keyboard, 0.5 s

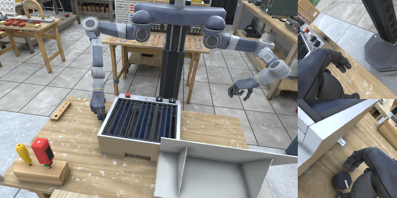R -241 733 803, 1 100 0, 5 0 -100, 52, tips 15 13 125, 24 80 126, 6 80 126, -10 40 66, -21 40 59. L 510 587 813, 0 100 0, 88 0 -48, 52, tips 15 -13 124, 24 -81 125, 6 -80 125, -10 -40 66, -21 -39 60. Base. Camera 761, 2 61 79, 100 -4 0

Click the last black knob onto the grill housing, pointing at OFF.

R> f4
